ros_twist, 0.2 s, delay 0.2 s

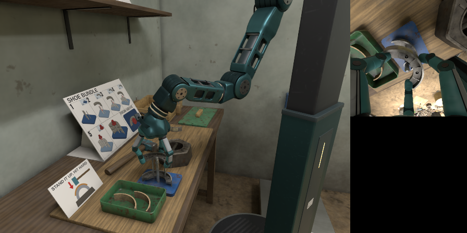R 141 488 115, 4 -5 -100, -44 -90 3, 66, tips 0 -46 152, 27 16 156, -40 23 152. Base. Camera -413 839 501, 74 -57 -35, -62 -79 -2

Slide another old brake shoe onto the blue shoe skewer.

twist: {linear: {x: 0.000, y: -0.001, z: -0.004}, angular: {x: 0.00, y: 0.00, z: 0.00}}
gripper: {position: 0.052}
thumb: {thumb_x: 0.000, thumb_y: 0.000, thumb_z: 0.000}
index: {index_x: 0.000, index_y: 0.000, index_z: 0.000}
middle: {middle_x: 0.000, middle_y: 0.000, middle_z: 0.000}
cmd_vel: {linear: {x: 0.000, y: 0.000}, angular: {z: 0.00}}
